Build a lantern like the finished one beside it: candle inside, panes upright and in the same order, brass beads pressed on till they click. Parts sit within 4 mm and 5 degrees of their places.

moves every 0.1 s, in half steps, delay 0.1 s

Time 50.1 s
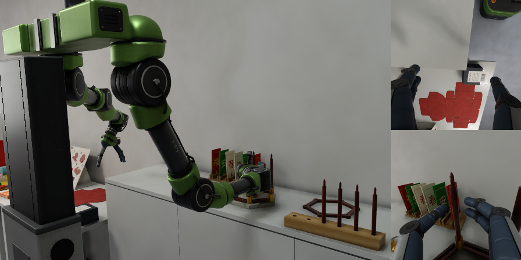C508 R560599636534503594594500466032t500475645i512524646m488524647e496589517 L385609726500600500429500429126t500575645i512426647m488426647e393523657

hold
hold
hold
R492486479
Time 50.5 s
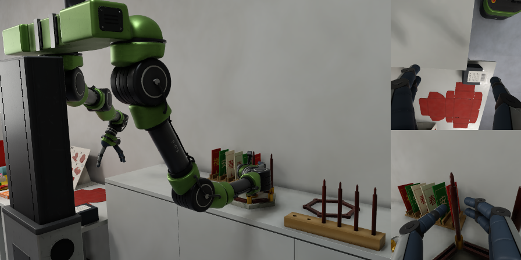C508 R560599636534503594594500466032t500475645i512524646m488524647e496589517 L385609726500600500429500429126t500575645i512426647m488426647e393523657

R488474461
R487466437504496498500
R492466419508490498500
R505476395511488499500
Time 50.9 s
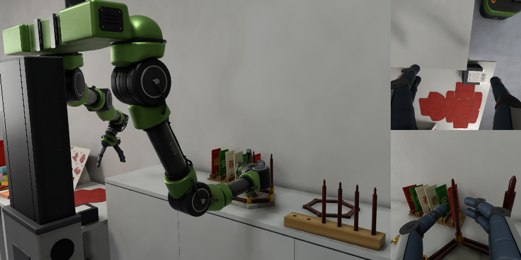C508 R558595629532502595595500468032t500475645i512524646m488524647e493591512 L385609726500600500429500429126t500575645i512426647m488426647e393523657

R519488373512488501500
R529498357510496502500
R536504349509504500500
R538510348507512501500
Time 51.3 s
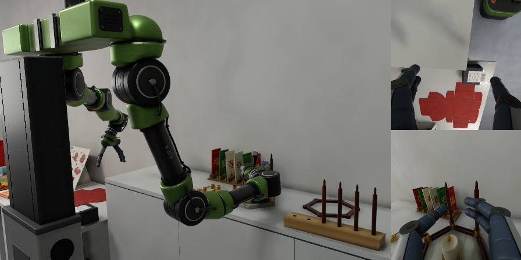C508 R562593607529497596596502471032t500475645i512524646m488524647e490595502 L385609726500600500429500429126t500575645i512426647m488426647e393523657

R539512348504516500500
R541514347504520500500
R542514348503522501500
R542514348504524503500
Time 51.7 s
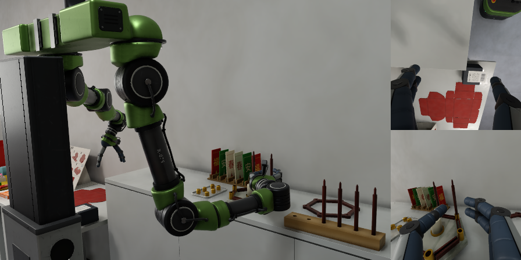C508 R568596583538495592592503462032t500475645i512524646m488524647e483597493 L385609726500600500429500429126t500575645i512426647m488426647e393523657

R542514348502526504500
R542514348502528504500
R542516348499532503500
R543514350499536503500
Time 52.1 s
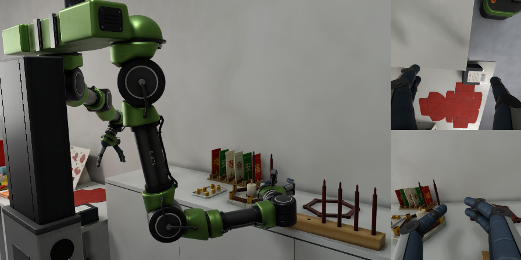C508 R574598562549495587587505451032t500475645i512524646m488524647e478598489 L385609726500600500429500429126t500575645i512426647m488426647e393523657

R547514353496540502500
R552514359494546501500
R555512371489550501500
R551510395488548499500
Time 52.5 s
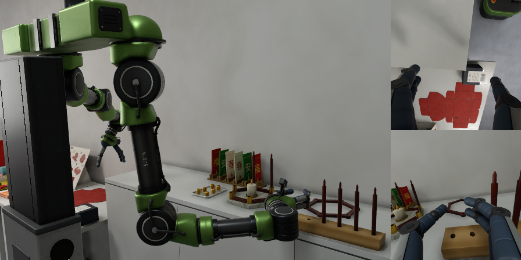C508 R584600535570498571571504430032t500475645i512524646m488524647e471599487 L385609726500600500429500429126t500575645i512426647m488426647e393523657

R544508421490540498500
R530504452495526498500
R516502474497514499500
hold
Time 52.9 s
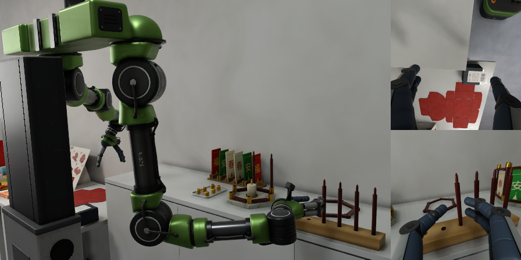C508 R589601525581500558558500419032t500475645i512524646m488524647e468599487 L385609726500600500429500429126t500575645i512426647m488426647e393523657

hold
hold
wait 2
R513500509
R529500519
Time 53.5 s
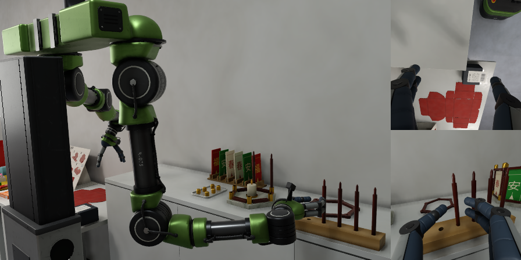C508 R590601525582500557557500418032t500475645i512524646m488524647e468599487 L385609726500600500429500429126t500575645i512426647m488426647e393523657

R540500527
R542502526
R537500522
R528500517
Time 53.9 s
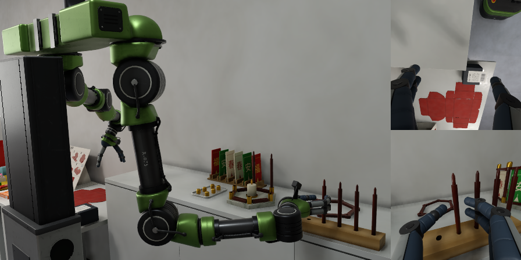C508 R597602530582500557557500418032t500475645i512524646m488524647e475598487 L385609726500600500429500429126t500575645i512426647m488426647e393523657

R518498509
hold
hold
hold
